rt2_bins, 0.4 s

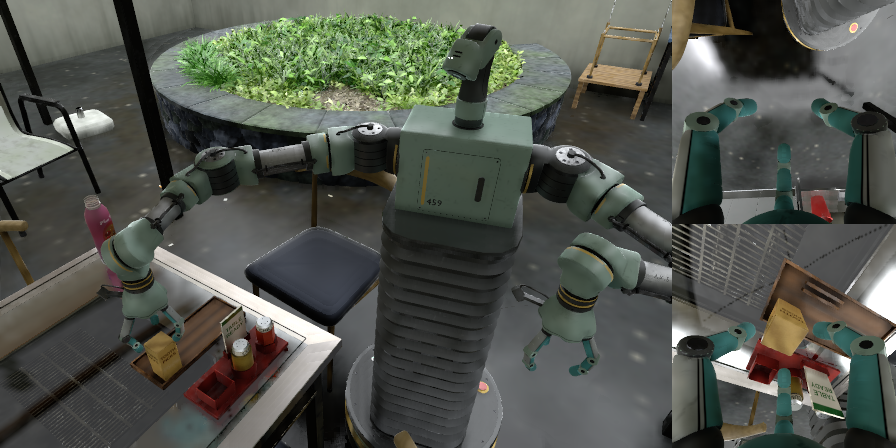R 496 -580 880, 0 0 -100, -95 32 0, 74, tips 0 -45 146, 39 22 147, -38 23 146. L 360 231 955, 0 0 -100, -98 -18 0, 70, tips 0 44 147, 37 -21 146, -37 -21 147. Base. Camera 1021 24 1660, -78 -26 -57, -32 95 -1

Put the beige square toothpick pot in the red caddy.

0 129 127 98 128 128 131 122 128 128 128 128 128 128 128 128 128 128 128 128 128 128 128 129 128 128 128 128 128 128 128 128 128 128 128 128
